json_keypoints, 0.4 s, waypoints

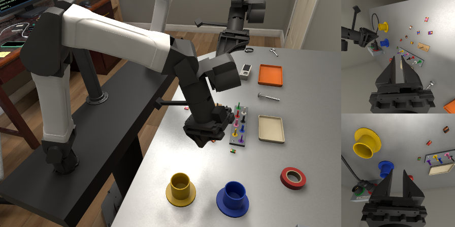R 423 -148 930, 36 -1 -93, 23 97 7, 28. L 385 177 1002, 7 -77 -63, -23 60 -76, 17. Camera 517 -544 1389, -31 68 -66, 93 36 -6
{"right": {"points": [379.9, -146.8, 1042.5, 417.2, -171.6, 928.7, 428.2, -125.3, 932.2]}, "left": {"points": [376.4, 269.0, 1078.5, 380.9, 187.6, 988.5, 389.4, 165.5, 1016.4]}}

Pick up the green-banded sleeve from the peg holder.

{"right": {"points": [429.4, -94.0, 1019.2, 466.1, -119.0, 905.2, 471.5, -71.6, 906.5]}, "left": {"points": [411.5, 237.3, 1066.2, 411.3, 152.9, 978.9, 404.3, 131.3, 1007.5]}}
